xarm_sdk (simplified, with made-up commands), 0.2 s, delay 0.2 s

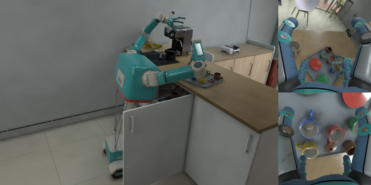R 500 -143 965, 23 11 -97, 92 -34 18, 126, tips 0 -73 123, 73 0 123, 0 73 123, -73 0 123. L 491 162 1240, 84 -48 -24, 10 -31 95, 120, tips 0 67 123, 66 0 123, 0 -66 123, -67 0 123. Base. Camera -563 -1772 1618, 30 85 -43, 95 -32 3
right.set_servo_cartesian([500.4, -143.0, 965.0, 169.4, -10.5, 71.8])
right.set_gripper_position(850)
right.move_thumb(0.0, -73.0, 123.3)
right.move_index(72.9, 0.0, 122.7)
right.move_middle(0.0, 72.5, 123.1)
right.move_ring(-73.0, 0.0, 123.0)
left.set_servo_cartesian([491.3, 162.2, 1240.2, 104.5, -12.5, 57.1])
left.set_gripper_position(807)
left.move_thumb(0.0, 66.7, 123.1)
left.move_index(66.3, 0.0, 123.4)
left.move_middle(0.0, -66.3, 123.1)
left.move_ring(-66.7, 0.0, 123.3)
base.move(0.0, 0.0, 0.0)

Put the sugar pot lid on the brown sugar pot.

right.set_servo_cartesian([516.6, -268.1, 951.1, 169.2, -3.9, 71.9])
right.move_index(72.8, 0.0, 122.8)
right.move_middle(0.0, 72.5, 122.9)
right.move_ring(-72.7, 0.0, 123.1)
left.set_servo_cartesian([491.2, 162.4, 1240.0, 104.5, -12.5, 57.1])
left.set_gripper_position(808)
left.move_thumb(0.0, 66.7, 123.2)
left.move_index(66.6, 0.0, 123.3)
left.move_middle(0.0, -66.7, 123.0)
left.move_ring(-66.3, 0.0, 123.2)
